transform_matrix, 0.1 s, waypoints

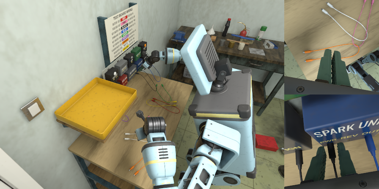R 725 -373 170, 64 2 -77, 3 -100 0, 22. L 352 299 276, 34 -28 -90, -64 -77 0, 4. Base. Camera 143 738 981, 34 -67 -66, -89 -46 1
right matrix: 0.769 0.030 0.639 0.725 0.025 -1.000 0.018 -0.373 0.639 0.002 -0.769 0.170; gripper: 0.022
left matrix: 0.688 -0.640 0.341 0.352 -0.575 -0.768 -0.282 0.299 0.442 -0.002 -0.897 0.276; gripper: 0.004
base: 0.000 0.000 0.000

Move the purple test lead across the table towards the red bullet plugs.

right matrix: 0.766 0.029 0.642 0.713 0.025 -1.000 0.015 -0.374 0.642 0.004 -0.767 0.178
left matrix: 0.692 -0.638 0.338 0.352 -0.574 -0.770 -0.279 0.299 0.438 -0.001 -0.899 0.276; gripper: 0.007
